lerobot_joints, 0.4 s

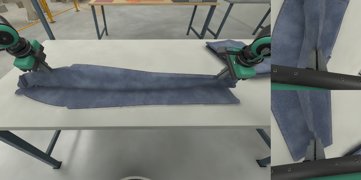R joints 108 74 -96 121 -97 81 -42, 543 -367 903, 40 1 -92, 92 0 40, 3. L joints 115 71 -103 114 86 -79 -46, 572 384 917, 39 0 -92, 92 1 39, 3. Torso joints 448. Base. Head 0 46. Camera 134 0 1240, 70 0 -72, 0 -100 0
{"right_j1.pos": 107.8, "right_j2.pos": 73.5, "right_j3.pos": -95.7, "right_j4.pos": 121.1, "right_j5.pos": -97.2, "right_j6.pos": 80.8, "right_j7.pos": -42.0, "right_grip.pos": 2, "left_j1.pos": 115.1, "left_j2.pos": 70.8, "left_j3.pos": -103.4, "left_j4.pos": 114.3, "left_j5.pos": 86.0, "left_j6.pos": -79.5, "left_j7.pos": -45.7, "left_grip.pos": 2, "t1.pos": 447.8, "forward.pos": 0.0, "left.pos": 0.0, "turn_left.pos": 0.0, "pan.pos": 0.0, "tilt.pos": 45.8}

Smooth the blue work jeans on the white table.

{"right_j1.pos": 107.6, "right_j2.pos": 74.1, "right_j3.pos": -95.7, "right_j4.pos": 121.7, "right_j5.pos": -98.2, "right_j6.pos": 80.2, "right_j7.pos": -41.3, "right_grip.pos": 0, "left_j1.pos": 115.1, "left_j2.pos": 71.3, "left_j3.pos": -103.2, "left_j4.pos": 115.0, "left_j5.pos": 85.2, "left_j6.pos": -79.1, "left_j7.pos": -45.4, "left_grip.pos": 2, "t1.pos": 447.8, "forward.pos": -0.2, "left.pos": 0.0, "turn_left.pos": 0.0, "pan.pos": 0.0, "tilt.pos": 45.8}
